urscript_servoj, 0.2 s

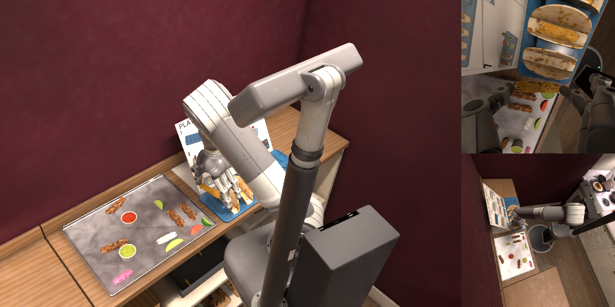R joints -49 37 -53 125 35 48 106, 490 32 986, 0 0 -100, -91 -42 0, 88, tips 0 -58 176, 30 104 172, 0 53 178, -30 104 171. Torso joints 863. Base. Camera -422 524 2083, 63 -39 -67, -48 -87 5
servoj([-0.8634, 0.6492, -0.9207, 2.1784, 0.6074, 0.8345, 1.8562])
rq_move(108)
set_thumb([0.000, -0.058, 0.176])
set_index([0.030, 0.104, 0.172])
set_middle([0.000, 0.053, 0.178])
set_ring([-0.030, 0.104, 0.171])
set_torso([0.863])
set_base([0.000, 0.000, 0.0000])

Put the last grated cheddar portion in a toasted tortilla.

servoj([-0.8143, 0.6824, -0.9683, 2.1953, 0.6496, 0.8537, 1.8768])
rq_move(132)
set_thumb([0.000, -0.053, 0.176])
set_middle([0.000, 0.045, 0.178])
set_ring([-0.030, 0.104, 0.172])
set_base([0.000, 0.000, -0.0005])
